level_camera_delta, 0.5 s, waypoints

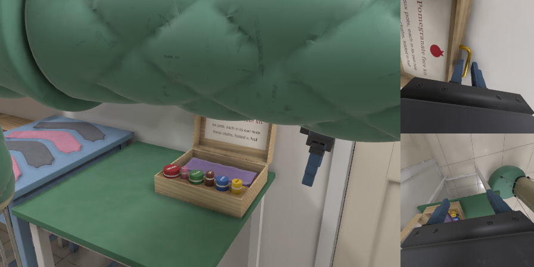R 240 330 637, -12 99 7, -46 0 -89, 86. L 134 251 1150, 37 45 81, 21 -89 40, 19. Base. Camera 1337, 0 37 93, 100 -1 0

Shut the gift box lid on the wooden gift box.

R500500500 L500500501500500500495 B500500500
